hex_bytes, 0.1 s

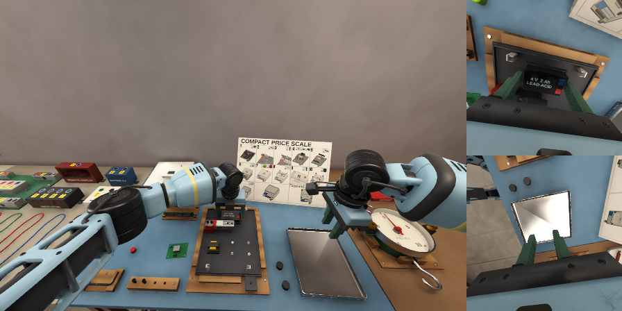R 276 416 262, -1 100 0, 2 0 100, 33. L -11 555 408, 0 100 -1, 100 0 -3, 84. Base. Camera 601, 0 55 84, 100 0 0

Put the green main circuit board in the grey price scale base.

800800800800800800B3B8008007A88008008003D8800800800
